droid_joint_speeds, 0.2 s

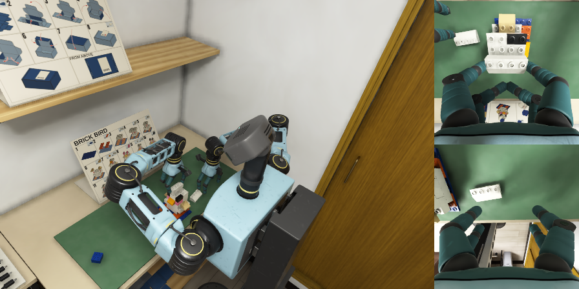R joints 106 69 -115 137 -93 79 -24, 337 -222 89, 0 0 -100, 1 -100 0, 80, tips 19 -47 131, 19 49 131, -19 50 131, -19 -50 131. L joints 103 5 -101 88 105 -81 -9, 416 -63 142, -2 0 -100, -1 100 0, 57, tips 18 36 131, 19 -37 131, -19 -6 124, -19 6 124. Torso joints 659. Base. Camera -180 582 1027, 43 -68 -59, -78 -61 14

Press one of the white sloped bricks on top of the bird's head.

[0.00, 0.00, 0.00, 0.00, 0.00, 0.00, 0.00, 0.34, 0.000, 0.002, 0.002, 0.000, -0.004, 0.002, 0.000, -0.002, 0.002, 0.000, 0.002, 0.002, -0.03, -0.01, -0.02, -0.01, -0.02, 0.02, 0.00, 0.62, 0.000, 0.000, 0.000, 0.000, 0.000, 0.000, 0.000, 0.000, 0.000, 0.000, 0.000, 0.000, 0.000, 0.000, 0.000, 0.00]
